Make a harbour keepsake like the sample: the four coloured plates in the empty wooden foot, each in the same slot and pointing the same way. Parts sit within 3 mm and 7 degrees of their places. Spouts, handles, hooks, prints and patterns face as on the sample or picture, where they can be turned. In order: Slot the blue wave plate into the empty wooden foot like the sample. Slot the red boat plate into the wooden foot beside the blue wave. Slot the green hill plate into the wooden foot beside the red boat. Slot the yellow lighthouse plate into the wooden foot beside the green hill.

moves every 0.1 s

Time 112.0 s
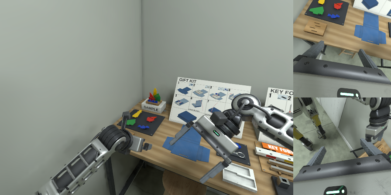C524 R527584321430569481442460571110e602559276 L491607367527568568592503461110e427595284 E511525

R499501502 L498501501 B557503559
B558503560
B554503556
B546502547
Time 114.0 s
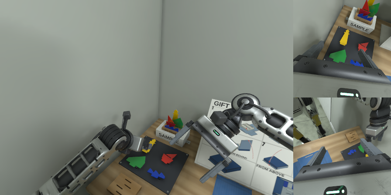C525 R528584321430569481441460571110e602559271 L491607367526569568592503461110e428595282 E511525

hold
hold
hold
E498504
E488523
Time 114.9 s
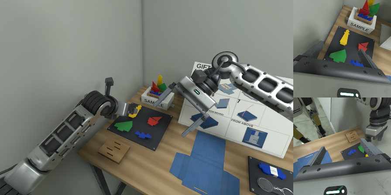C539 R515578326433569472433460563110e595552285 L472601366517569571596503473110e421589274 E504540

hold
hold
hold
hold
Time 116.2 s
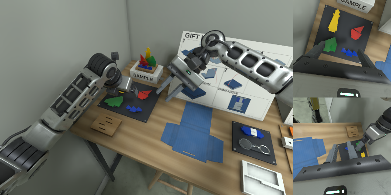C546 R514588334435572475424444534030e592555290 L479605357511590542595503468102e431582281 E500546

R500508502505497501500 L528524481477506506500
L518524487483505504500
R500500500 L509521493490503503500
R500500500500500500500 L503515497
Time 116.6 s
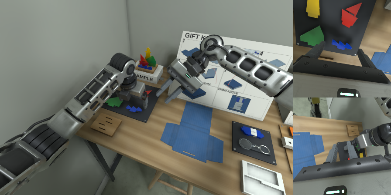C546 R514590334435572476424442529030e592556290 L487615351507598516592500461102e441579286 E500546

L501508500499500500500
hold
hold
L500500500500500500500
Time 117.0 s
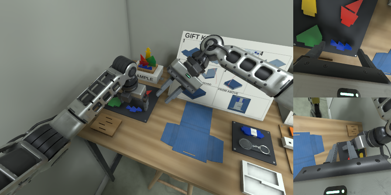C546 R514590334435572476424442529030e592556290 L487618351507599515592500461102e442579286 E500546

hold
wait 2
L499505500497500501500
L499511500494501503500
L499516501492501504500
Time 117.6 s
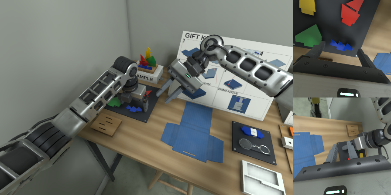C546 R514590334435572476424442529030e592556290 L487619351505599512592500461102e443578287 E500546

L499519500493501503500
L499516500496501502500
L499510500
L500504501
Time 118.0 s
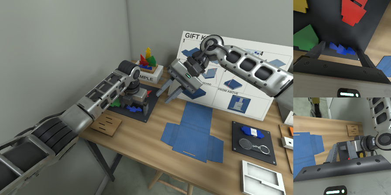C546 R514590334435572476424442529030e592556290 L487626351501600504592500460102e447576289 E500546

hold
L500502500500500500500
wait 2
L500501500500500500496
hold
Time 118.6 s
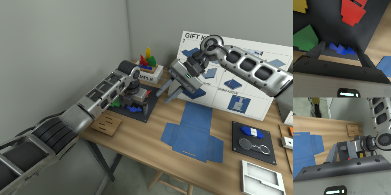C546 R514590334435572476424442529030e592556290 L487626351502600504591500459102e447576289 E500546

L500501500500500500496
hold
L500501500500500500496
hold
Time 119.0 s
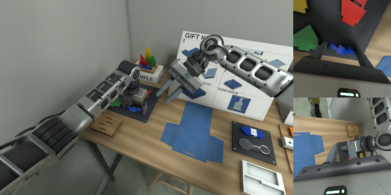C546 R514590334435572476424442529030e592556290 L487626351502600504591500459091e447576289 E500546

L500501500500500500496
hold
L500501500500500500496
hold
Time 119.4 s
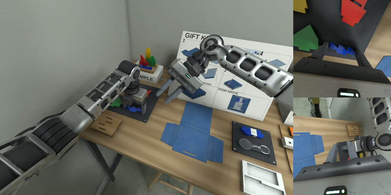C546 R514590334435572476424442529030e592556290 L487626351502600504591500459083e447576289 E500546

L500501500501500500496
hold
L500501500500500500496
hold
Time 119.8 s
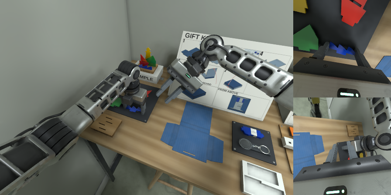C546 R514590334435572476424442529030e592556290 L487626351502600504591500459078e447576289 E500546

L500501500500500500496
hold
hold
L500498500
L500495500501500499500
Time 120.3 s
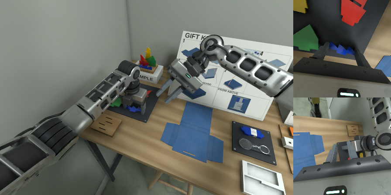C546 R514590334435572476424442529030e592556290 L487626351502600504591500459078e447576289 E500546

L501486500502503497500
L502479499504506494500
L505477498506513489500
L507479497508519484500
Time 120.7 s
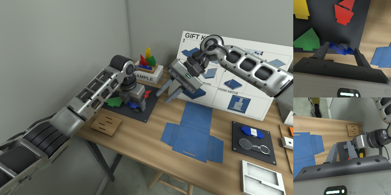C546 R514590334435572476424442529030e592556290 L488617351515598510584493447078e442578287 E500546

L508480496509523481500
L509480495510524480500
L512481492510525480500
L514482490510525481500
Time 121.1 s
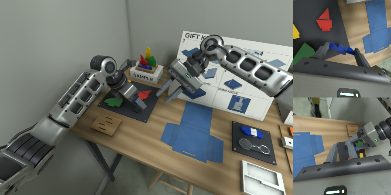C546 R514590334435572476424442529030e592556290 L493609348547587513556482419078e433582282 E500546

L518483486512526483500
L522485481513526484500
L524486478513526484500
L523487478513525484500
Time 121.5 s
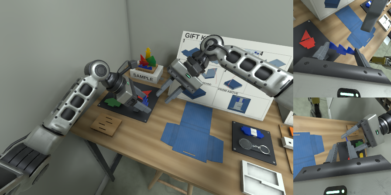C546 R514590334435572476424442529030e592556290 L502602339570571505517490402078e430585277 E500546

L522487479512524485500
L520489481511521487500
L513493487508515491500
L507496493504508495500
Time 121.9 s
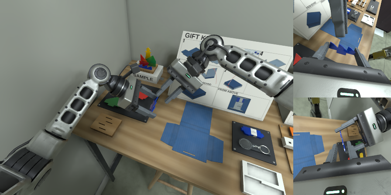C546 R514590334435572476424442529030e592556290 L509598333581559494490503401078e432587275 E500546

hold
hold
L500500500
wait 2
R497504499
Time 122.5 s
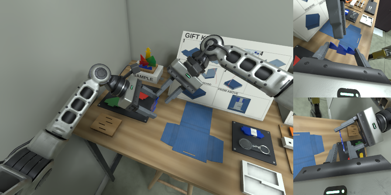C546 R514590334435572476424442529030e592556290 L509598332581558493489504401078e432587275 E500546

R493508497501499500495
R486515494
R483520493501499501500
R487516495
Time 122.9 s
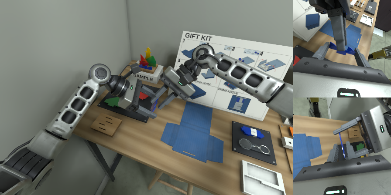C546 R509595332435572476424441527025e590559290 L509598332581558493489504401078e432587275 E500546

R494507498500500500475
hold
hold
hold
L500500500500500500528
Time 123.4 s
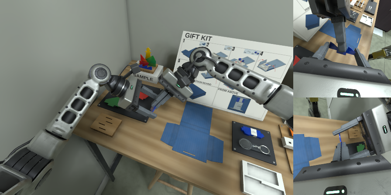C546 R507597332435572476424441527002e589560290 L509598332581558493489504401078e432587275 E500546

hold
hold
hold
L499500500
R502498500 L496497500
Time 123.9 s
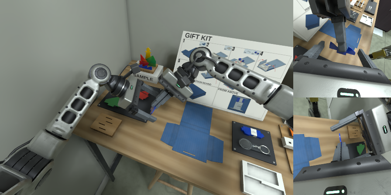C546 R507597332435572476424441527002e589560290 L509598332581558493489504401106e432587275 E500546

R503495500 L491494500
R503491499499503499500 L479488497
R501490497497507498500 L468485491500498499500
R490495496494515496500 L464493477500496498500
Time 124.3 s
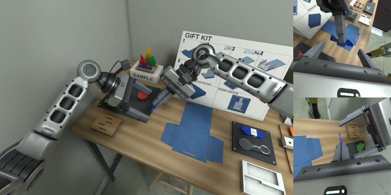C546 R508594331435573478425443532002e591558289 L501593331581558494490504401106e426587273 E500546

R479503496492523495500 L466504463500494497500
R471508496490528493500 L468511455499492496500
R469510495489530493500 L470514451499492495500
R468510496489531493500 L471516449499492495500e474506427
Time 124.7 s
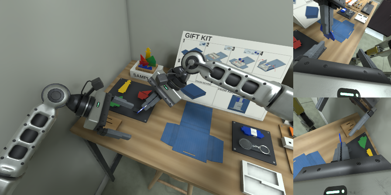C546 R497597329436577492439456566002e589559290 L487597313584554503501504400106e412593250 E500546

R468511496489531492500 L471516449499492495500e478499424
R468511495489530492500 L471516449499493496500e483490422
R468511494489530493500 L471516450499494496500e489483423
R468510494489531493500 L473515454499494496500
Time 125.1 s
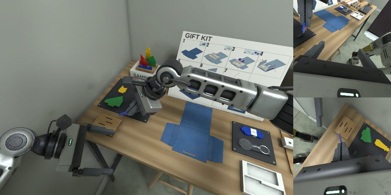C546 R483602327445583506470474592002e579559294 L474604291587548512513502401106e404590217 E500546

R468510494488531493500 L477514460499495496500
R468511494488531493500 L486509474500496497500
R469511493489531493500 L493505488
R470512493490529493500 L498502496
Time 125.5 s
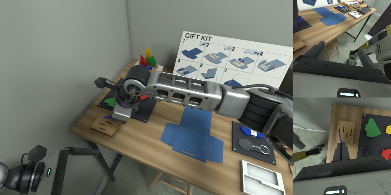C546 R470606324459590513513492599002e562560298 L467607279588544518519502402106e405583199 E500546

R473513494491525494500
R480517496493517496500
R488518499496509498500
R495514501
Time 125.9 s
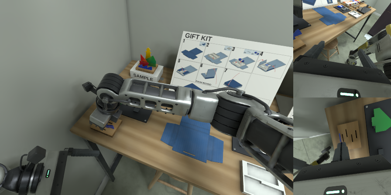C546 R461613323469594513538500592002e548562297 L467607279588545517519502402106e405583199 E500546

R498508501500501500500
R499503500
hold
hold
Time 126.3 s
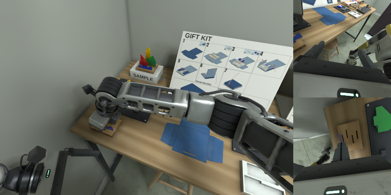C546 R460615323469594513539500592002e547563296 L467607279588545517519501402106e405583199 E500546

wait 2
R499501501
R497503502
R494507504500500499500
R492510505
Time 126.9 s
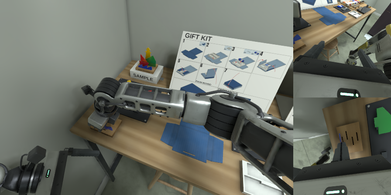C546 R458617324470594513539500592002e545563296 L467607279588545517519502402106e405583199 E500546

R491511505499500499500
R493510505
R496510503
R499510501
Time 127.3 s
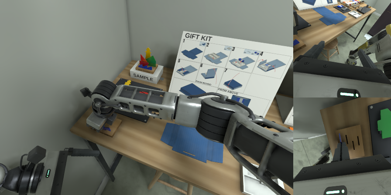C546 R456622326470595512539500592002e540563294 L467607279588545517519502402106e405583199 E500546

R500509500
R500510500
R500510500500500499500
R500508500
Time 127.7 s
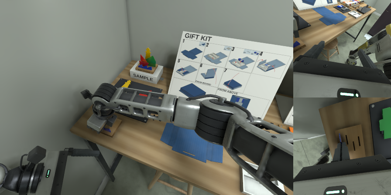C546 R456623326470594513539500592002e539564294 L467607279588545517519502402106e405583199 E500546

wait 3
R500504500500500500500
R500502500500500500514
R500501500
hold
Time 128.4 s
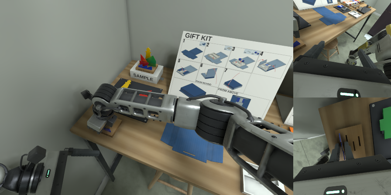C546 R456623326470595513539500592016e540564294 L467607279588545517519501402106e405583199 E500546

hold
R500499501 L500500500500500500474
R500495501 L500500501
R501489500501499500514 L501500505499499500500
R507481501502496501500 L504499518498496502500
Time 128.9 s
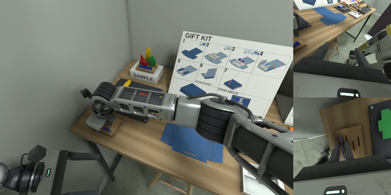C546 R456621326470594513538499592017e540563294 L467607280588545518519501402080e405583200 E500546

R515475503504492503500 L507499533497492504500
R528476505507485506500 L511498549496489506500e504521542
R538481507510478508500 L513497560495486508500e509524554
R545485508512473509500 L514495565494484509500e514522562
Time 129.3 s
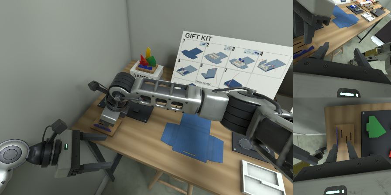C546 R467611328460590516518491598030e558561297 L472606299580553527534498406080e407591216 E500546

R547485507512472509500 L514496566494484509500e520518564
R547485506512472509500 L515497565494484509500e526513565
R546485506513472509500 L516499564494484509500e530507564
R544484505513471510500 L519503563494485509500e534502562
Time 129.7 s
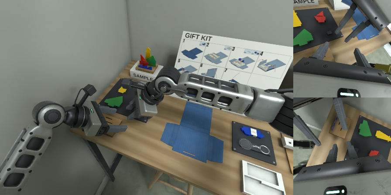C546 R484606330444582512485475596030e583559293 L477605323567564538552495415080e417597244 E500546

R541483504513471510500 L521506562493485509500e538496560
R538481503514470510500 L523508561493485510500e541489557
R536480502514469510500 L523509560493486510500
R535479500514469510500 L523510558493486510500
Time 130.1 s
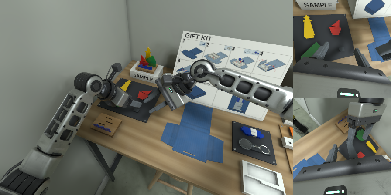C546 R502598332430571501453453575030e597558285 L486608350548576543570496429080e433592269 E500546

R535480500514470510500 L521511553494487509500
R531482500512473509500 L517515539495491507500
R526485500510478507500 L511519524496495505500
R515491500507486504500 L506517512498497502500
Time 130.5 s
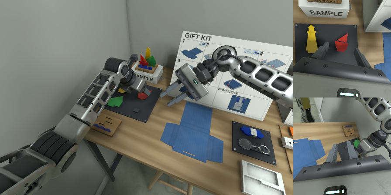C546 R517589332424562481436433538030e600557283 L495614371531585542581499441080e447582284 E500546

R506496500503494502500 L503511504
L501506500500500500500
R500500500500499500500
hold
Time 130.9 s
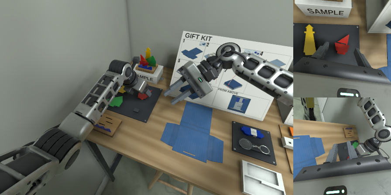C546 R519588332424561479435431533030e600557283 L495617372530585542582500442080e448581284 E500546

hold
hold
hold
L502505502498500501500
L503510504497501502500
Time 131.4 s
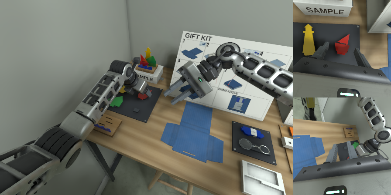C546 R519588332424561478435431532030e600557284 L496618373530586541582499442080e449581285 E500546

L506515507497501503500
L507519508497500503500
L505514506498500502500
L502506503499500500460
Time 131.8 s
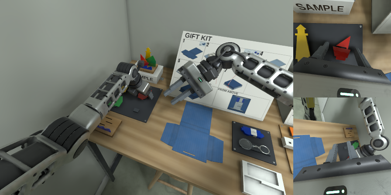C546 R519588332424561478435431532030e600557283 L498625375527589537581500442080e454576288 E500546

L500501501500500500460
L500500500500500500460
L500500499500500500490
L500500500500500500490
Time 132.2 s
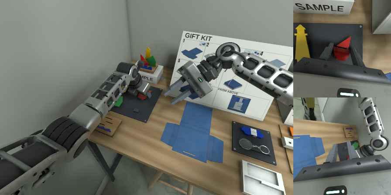C546 R519588332424561478435431532030e600557284 L498625375527589537581500442054e454575289 E500546

L500497500501500500490
L501493499501501499500
L502485495502504495500
L503478489503509491500
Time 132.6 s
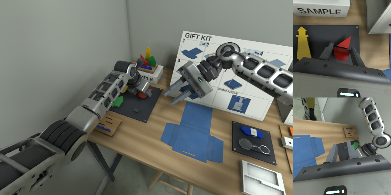C546 R519588332424561478435431532030e600557283 L499620374533586538579497438054e452577288 E500546

L506476479503516486500
L510478470502523482500
L511479465502527480500
L511479463502528479500
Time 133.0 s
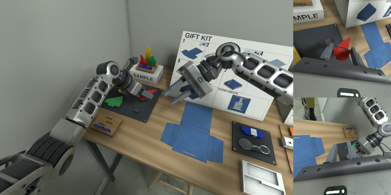C546 R519588332424561478435431532030e600557284 L503610361564572525551483416054e444584281 E500546

L512480461503528479500
L513480460503528479500
L513480459503529479500
L512481459503528480500
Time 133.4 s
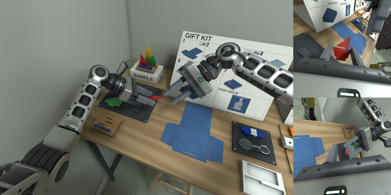C546 R519588332424561478435431532030e600557284 L508602344587548495506479403054e442587278 E500546

L511482460503527481500
L509484465503524482500
L506489476502516487500
L503494487501509493500
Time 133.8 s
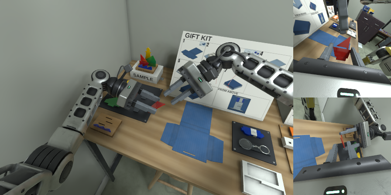C546 R519588332424561478435431532030e600557284 L511596331591529470474485405054e444587277 E500546

L501497494
hold
hold
L500501501
hold
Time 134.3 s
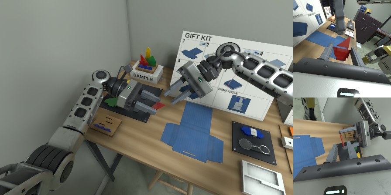C546 R519588332424561478435431532030e600557284 L511596330591528468472485405054e444587278 E500546

hold
hold
R495504498500499500496
R488509496
R479517493500499499500
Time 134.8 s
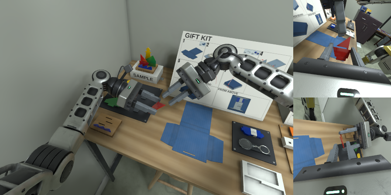C546 R517589332424561478435431532026e599558284 L511596330591528469472485405054e444587278 E500546

R475521492499499499500
R482515494
R492506498500500500474
hold
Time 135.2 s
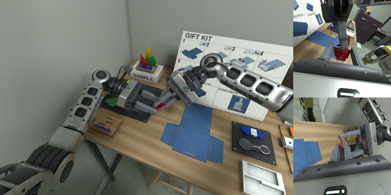C546 R509596329425562477434432531002e595561285 L511596330591528469472485405054e444587278 E500546

hold
hold
L501500500500500500527
hold
hold
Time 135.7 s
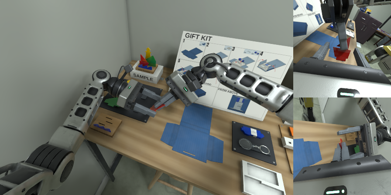C546 R509596329425562477434432531003e595561285 L511596330591528468472485405082e444587278 E500546

hold
L499500500
R502499499 L496499501
R504496499 L489497503
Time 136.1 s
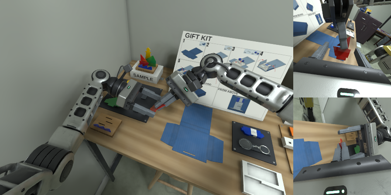C546 R510595329425562477434432531003e595561285 L510595330591528468472485405081e444587278 E500546

R504492499498503499500 L477495503500498500500
R502490499496507498500 L465495499501496501500
R490495500493514495500 L463500485503491502500
R476501501489521492500 L466507469504486503500
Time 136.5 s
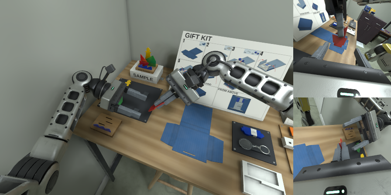C546 R509593329425564481436436543003e597559284 L498594329592530476479487403081e436590272 E500546

R467504501487525490500 L469512457504483503500e477531428
R464506501486527490500 L470513453505482503500e482524421
R464507502485528490500 L470513453505482503500
R465508501485529490500 L468513454504484503500
